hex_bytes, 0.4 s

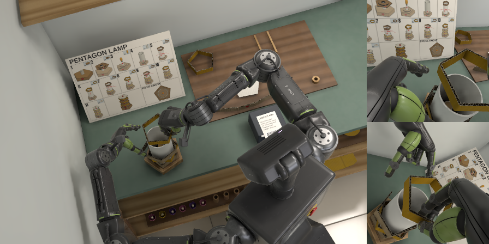R -189 1499 741, -8 100 4, -93 -9 36, 0, tips 15 37 124, 24 52 125, 6 53 125, -10 43 56, -22 42 51. L -304 1537 730, 65 74 14, 30 -8 -95, 96, tips 15 12 123, 24 -104 125, 6 -106 125, -10 -40 66, -22 -39 60. Base. Camera 1740, -8 88 46, 100 9 0

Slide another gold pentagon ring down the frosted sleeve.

89C80D8C37F680F79EFFF8008008007FB7F480580680A80E8008008008008008008017FE801800800800000800800800800800800800800800800800800800800800800800800
